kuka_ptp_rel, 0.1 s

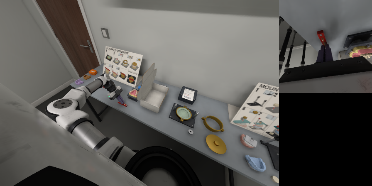R joints -90 94 111 75 48 85 -64, 582 370 31, -3 -57 -82, 100 -3 -1, 3. Torso joints 676. Base. Head 28 47. Camera 241 37 627, 60 32 -73, 46 -89 0

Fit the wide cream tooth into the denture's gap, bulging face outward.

PTP_REL {A1 -0.06, A2 0.19, A3 -0.12, A4 0.12, A5 -0.11, A6 0.11, A7 -0.10}
GRIP(5.4)
